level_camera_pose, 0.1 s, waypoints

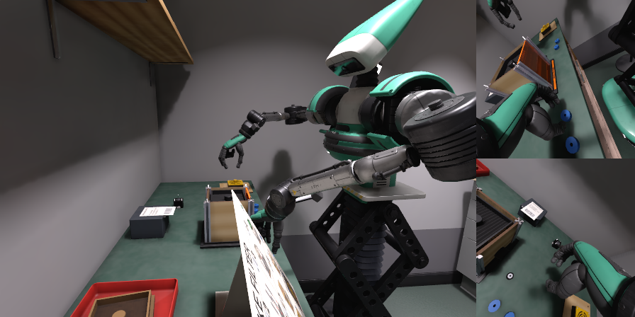R -26 249 1047, 0 100 2, -100 1 -9, 35, tips 15 22 124, 23 72 125, 6 72 125, -10 40 66, -21 39 59. L 93 395 667, 0 100 0, 34 0 -94, 37, tips 15 -21 124, 24 -73 125, 6 -73 125, -10 -40 66, -21 -39 60. Base. Camera 450, 0 21 98, 100 0 0
R494562512500600502400501491035t500500500i500500500m500500500r500500500l500500500 L523599417500600500534500406037t500500500i500500500m500500500r500500500l500500500 B500500500

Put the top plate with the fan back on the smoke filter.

R496562538501600501400501491035 Li500501500m500501500r500499499
